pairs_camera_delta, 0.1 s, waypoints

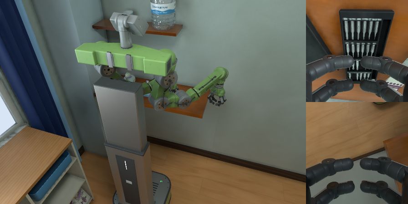R 454 12 1613, 5 79 61, -76 -37 54, 8, tips 18 -12 130, 18 12 130, -18 12 131, -18 -11 131. L 162 -79 1956, 9 55 83, -99 -7 16, 8, tips 18 12 130, 18 -12 131, -18 -12 130, -18 12 130. Base. Camera 2093, -4 -79 -61

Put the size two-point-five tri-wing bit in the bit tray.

R: position x=-1 y=+0 z=+0 rotation rx=+0.0 ry=+0.1 rz=-0.1 grip=-1 thumb thumb_x=+0 thumb_y=+1 thumb_z=+0 index index_x=+0 index_y=+0 index_z=+0 middle middle_x=+0 middle_y=+0 middle_z=+0 ring ring_x=+0 ring_y=+1 ring_z=-1 | L: position x=-98 y=-23 z=-16 rotation rx=-4.2 ry=+2.7 rz=+4.7 grip=-1 index index_x=+0 index_y=+0 index_z=+0 middle middle_x=+0 middle_y=+1 middle_z=+0 ring ring_x=+0 ring_y=+0 ring_z=+0 | base forward=+0 left=+0 turn_left=+0.0
